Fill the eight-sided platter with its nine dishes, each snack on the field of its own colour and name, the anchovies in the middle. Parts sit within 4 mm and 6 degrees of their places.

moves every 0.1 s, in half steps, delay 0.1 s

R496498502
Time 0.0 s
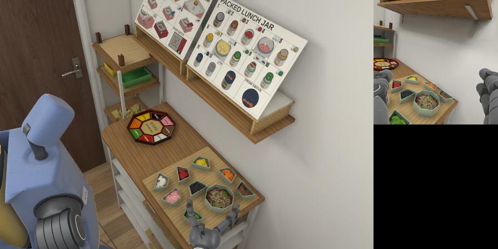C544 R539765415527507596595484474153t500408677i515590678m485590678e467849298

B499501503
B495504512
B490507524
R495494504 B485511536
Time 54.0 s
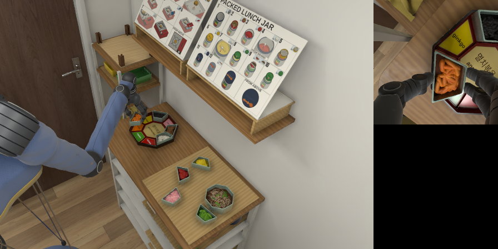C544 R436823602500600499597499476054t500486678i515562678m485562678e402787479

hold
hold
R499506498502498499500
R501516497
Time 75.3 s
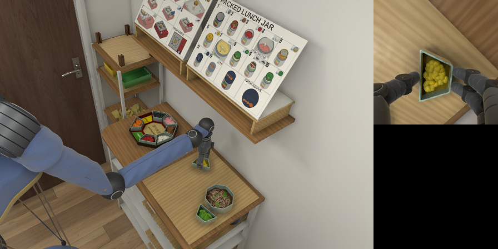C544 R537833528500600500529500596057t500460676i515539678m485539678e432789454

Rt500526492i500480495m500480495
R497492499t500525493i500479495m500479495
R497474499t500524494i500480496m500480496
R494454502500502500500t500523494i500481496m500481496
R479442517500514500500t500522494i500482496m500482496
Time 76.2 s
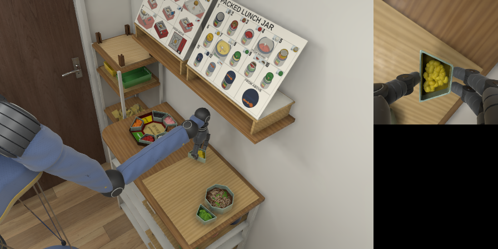C544 R530821535500600500547499588054t500462676i515538678m485538678e430789457

R417498586503564501500i500485497
R415498587503564501500t500518496
R414496585501564502500i500486497m500486497
R418494584501564502500t500517496
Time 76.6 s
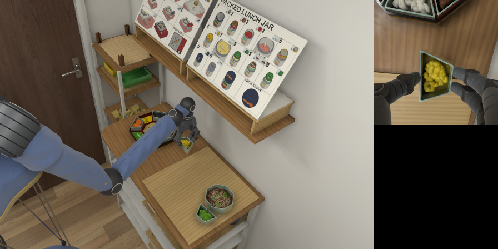C544 R512821554501600500583499556054t500462676i515538678m485538678e428789459

R416494584503564501500i500487497m500487497
R417494586503564501500t500516496
R417496586503564501500
R417494586503564501500
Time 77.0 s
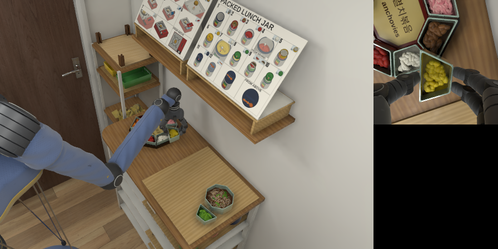C544 R492821575500600500600500506054t500461676i515538678m485538678e427785468

R416496584501564502500
R416496584501564502500
R416494584502564499500
R416494584502562499500
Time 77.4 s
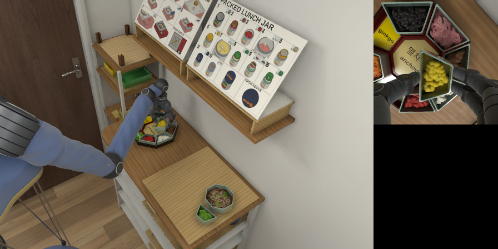C544 R477821591500600500593500464054t500461676i515538678m485538678e426781477

R418494584503562501500
R425494576503558501500
R436496565502550499500
R454502545500534500500
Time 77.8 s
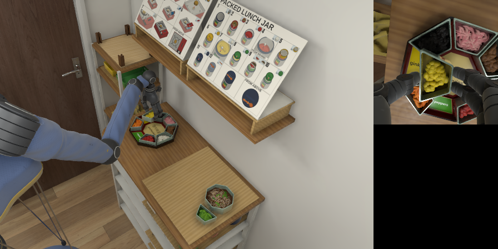C544 R459821611500600500564500423054t500461676i515538678m485538678e419772494

R469506526500520500500
R485502511502510499500
hold
hold
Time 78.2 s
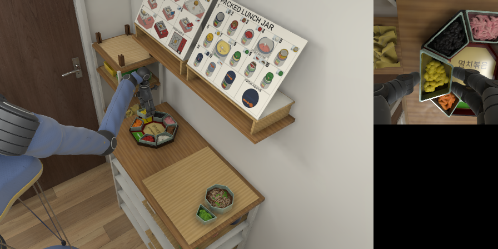C544 R453823616501600500553500415054t500461676i515538678m485538678e417770498

R497504499501500502500
R494514500
R494524500
R496528500
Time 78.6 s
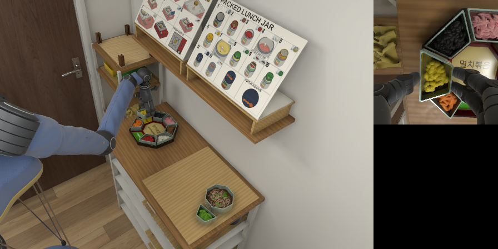C544 R453825616499600500553501415054t500461676i515538678m485538678e414771498

R496526500
R497520499500502500500
R497514499
R498514501
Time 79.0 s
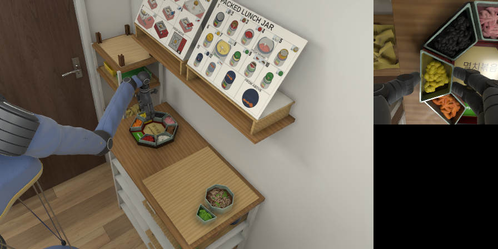C544 R453830616499600500552501415054t500462676i515538678m485538678e412771499

R498506501t500517496i500485497m500485497
R497502499
hold
hold
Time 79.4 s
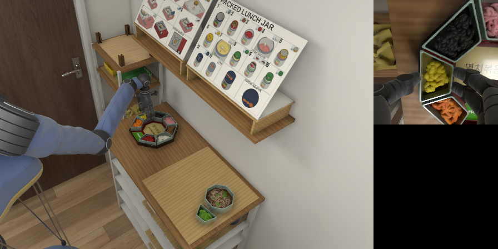C544 R453833616499600500552500415054t500462676i515538678m485539678e411771499

hold
Re497502497
hold
Re495506493
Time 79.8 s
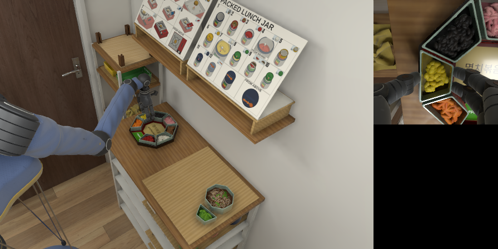C544 R453833616499600500552500415054t500462676i515538678m485538678e411771499

hold
Rt500512497i500490498m500490498e496506495
Rt500503500i500497500m500497500
R497496499t500499500i500501500m500501500
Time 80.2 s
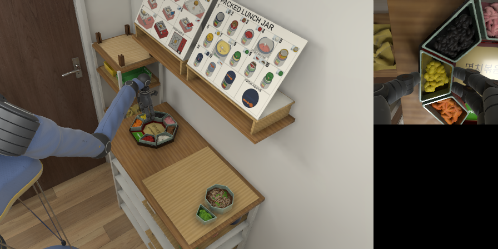C544 R453833616500600500552500415055t500461676i515538678m485539678e410774496

R497494499t500498500i500502500m500502500
R497490499t500497500i500503500m500503500
R497474499t500496500i500504500m500504500
R500454494t500487500i500512500m500512500
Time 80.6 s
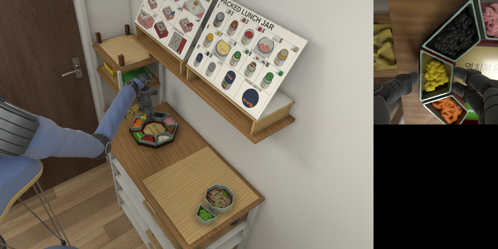C544 R453831616499600500552500415061t500458676i515542678m485542678e411774496

R511440474502498499500t500480500i500520500m500520500
R524438447504498498500t500479500i500520500m500520500
R538458415509496496500e525548418
R549480389514494492500e510566388
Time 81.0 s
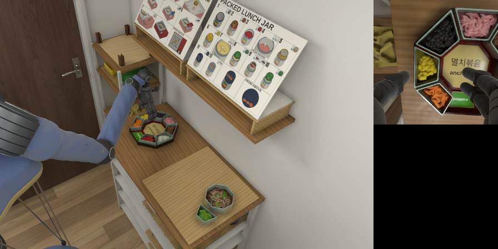C544 R456820609501600503553502415101t500438677i515561678m485561678e416776490

R555490376521494487500e497572367
R554488378526496485500e481568365
R550488380528496480500
R549488382531496476500
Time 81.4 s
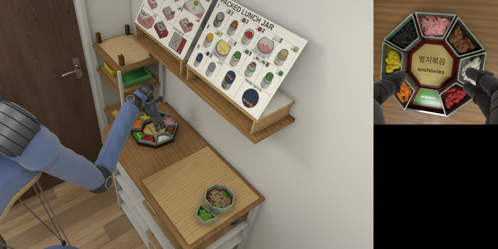C544 R470817581512597523558512419108t500434676i515564678m485564678e413795455

R549488382532496472500
R553488381528498469500
R554488380524500469500
R554490378519500468500e366518428
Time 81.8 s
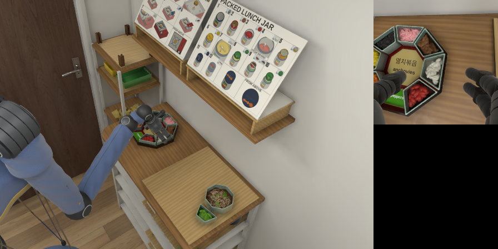C544 R480815560527587541562517424108t500434676i515564678m485564678e397803437

R554492378511502469500e403510427
R556494378504502472500e437506431
R559498381494502481500e475504439
R557502381487502488500e510504440
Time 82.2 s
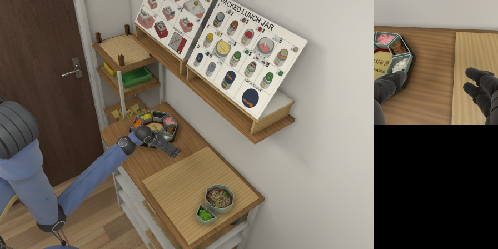C544 R494813531543577546565508425108t500434676i515564678m485564678e372805421

R558504383479502496500e544504439
R555506387473500503500e563504448
R557506388470500510500
R559508385467500520500
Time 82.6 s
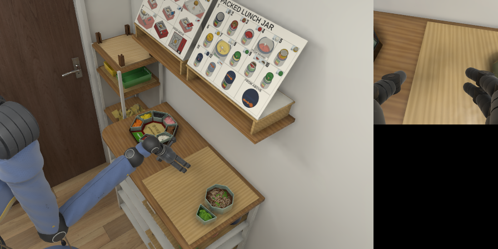C544 R505815509543583534565497424108t500434676i515564678m485564678e378806413

R559508387466498527500e584496515
R559510387467498531500e592494523
R559510387468498533500e594490524
R560510384472496533500e595486521
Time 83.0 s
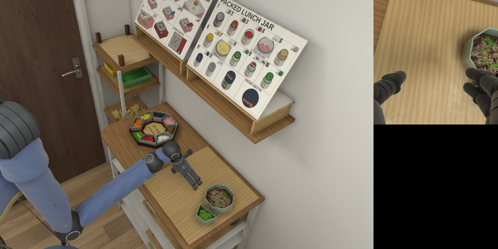C544 R519818481523597512568493427108t500434676i515564678m485564678e398805417

R560508384480496530500e588484514
R557506386484496524500e575486504
R550504395489496515500e559488495
R542502409494496507500
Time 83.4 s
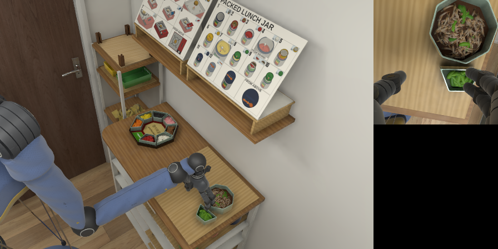C544 R530820460506600503571497430108t500434676i515564678m485564678e409803419

R528506437497498503500
R517510463497498503500
R507508484
hold
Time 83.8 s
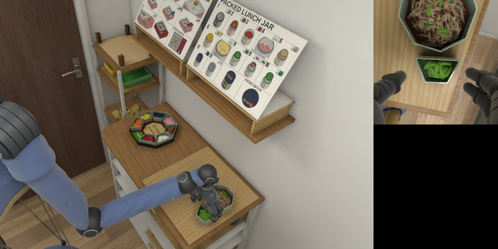C544 R536822448502600501573499431108t500434676i515564678m485564678e415801418

R497496499
hold
R497498499
R498512501498500501500
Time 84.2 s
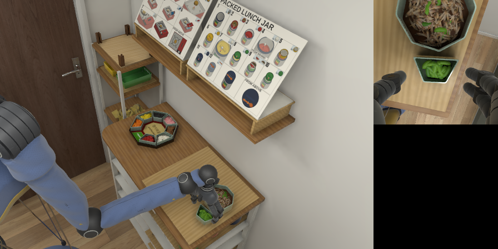C544 R536822447503600501573499431108t500434676i515564678m485564678e415801417

R500528500499500503500
R500536500500500504500
R500536500
R498526501
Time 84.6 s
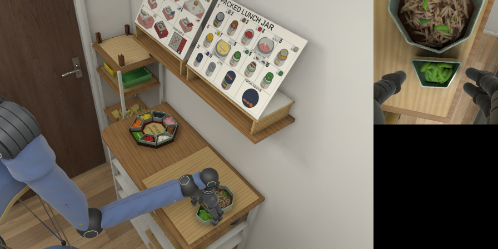C544 R537830447500600500573500431108t500434676i515564678m485564678e415801417

R497514499
R497504499
hold
hold
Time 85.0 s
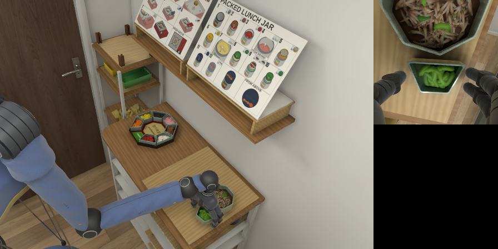C544 R537832447500600500573500431108t500434676i515564678m485564678e414802417

hold
Rt500513500i500492500m500491500
Rt500517500i500488500m500488500
Rt500514500i500488500m500488500
Rt500505500i500490500m500495500
Rt500489500i500501500m500495500
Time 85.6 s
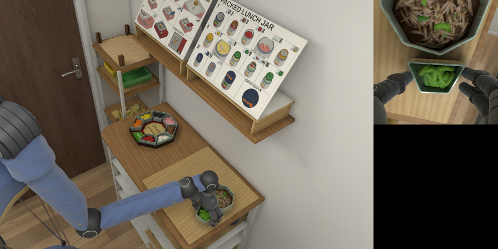C544 R537832447500600500573500431083t500448677i515555678m485553678e414802417

Rt500491500i500499500m500499500
Rt500504500i500492500m500491500
Rt500525498i500479498m500480498
Rt500533495i500473496m500474496
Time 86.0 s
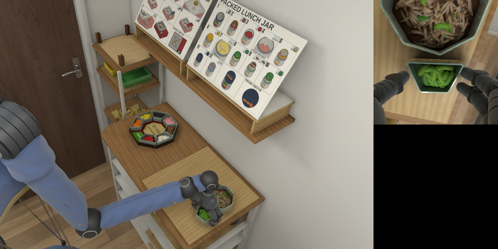C544 R537832447500600500573500431088t500441677i515553678m485550678e414802417

Rt500526496i500477497m500482497
Rt500523495i500475496m500485497
Rt500517498i500480498m500489499
Rt500510499i500485499m500494500
Rt500507499i500488499m500497500
Rt500505499i500490499m500499500
